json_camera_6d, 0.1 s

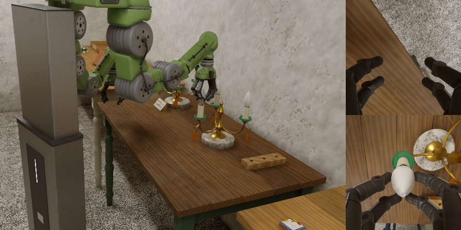R 142 -78 1586, -5 94 34, 88 -12 45, 30, tips 19 -23 146, 18 22 146, -18 10 143, -18 -10 143. L -329 -78 1899, -5 94 34, -98 -12 17, 63, tips 19 40 147, 18 -39 146, -18 -40 147, -18 40 146. Base. Camera 722, 5 -94 -34
{"right": {"position": [0.142, -0.078, 1.586], "rotation": [-0.465, -0.326, 0.823, 0.884, -0.118, 0.453], "gripper": 0.030, "thumb": [0.019, -0.023, 0.146], "index": [0.018, 0.022, 0.146], "middle": [-0.018, 0.010, 0.143], "ring": [-0.018, -0.010, 0.143]}, "left": {"position": [-0.329, -0.078, 1.899], "rotation": [-0.205, 0.324, -0.924, -0.977, -0.119, 0.175], "gripper": 0.063, "thumb": [0.019, 0.040, 0.147], "index": [0.018, -0.039, 0.146], "middle": [-0.018, -0.040, 0.147], "ring": [-0.018, 0.040, 0.146]}, "base": [0.000, 0.000, 0.000]}

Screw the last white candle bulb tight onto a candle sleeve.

{"right": {"position": [0.141, -0.078, 1.586], "rotation": [-0.362, -0.336, 0.869, 0.931, -0.079, 0.357], "gripper": 0.015, "thumb": [0.018, -0.014, 0.144], "index": [0.018, 0.011, 0.143], "middle": [-0.018, 0.010, 0.143], "ring": [-0.018, -0.010, 0.143]}, "left": {"position": [-0.329, -0.079, 1.899], "rotation": [-0.204, 0.324, -0.924, -0.977, -0.118, 0.175], "gripper": 0.064, "thumb": [0.019, 0.039, 0.146], "index": [0.018, -0.040, 0.146], "middle": [-0.018, -0.040, 0.147], "ring": [-0.018, 0.039, 0.147]}, "base": [0.000, 0.000, 0.000]}
